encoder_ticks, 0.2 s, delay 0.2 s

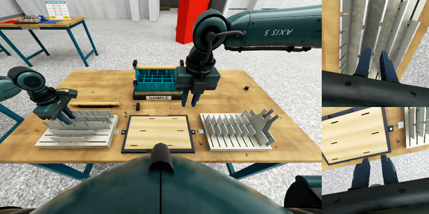R joints 114 34 -100 116 -71 85 -101, 373 -96 235, 0 1 -100, 0 -100 -1, 23. L joints 69 79 -74 109 85 -87 -60, 394 399 109, 0 0 -100, -100 0 0, 20. Torso joints 441. Base. Head 0 48. Camera 108 0 507, 67 0 -74, 0 -100 0
3344,2437,912,3362,1244,3014,896,23,2838,2948,1204,3290,3016,1057,1363,20,441,0,0,2048,2047,2594

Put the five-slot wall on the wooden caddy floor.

3272,2579,836,3410,1122,2967,804,20,2837,2947,1203,3288,3015,1058,1363,20,442,0,0,2048,2047,2594
